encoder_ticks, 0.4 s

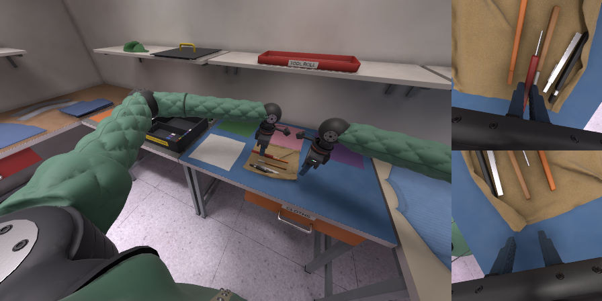R joints 85 44 -91 117 85 -80 -6, 675 -93 823, 3 14 -99, 98 -18 0, 38. L joints 87 39 -93 109 86 -86 -20, 723 98 813, 0 0 -100, -100 1 0, 10. Torso joints 543. Base. Camera 140 34 1310, 69 31 -66, 41 -91 0
3018,2545,1015,3385,3017,1139,1979,38,3039,2493,984,3294,3022,1073,1818,10,543,0,0,2048

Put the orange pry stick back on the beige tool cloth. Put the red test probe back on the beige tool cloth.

3016,2549,1015,3388,3018,1141,1980,38,3027,2446,988,3266,3013,1077,1839,0,543,0,0,2048
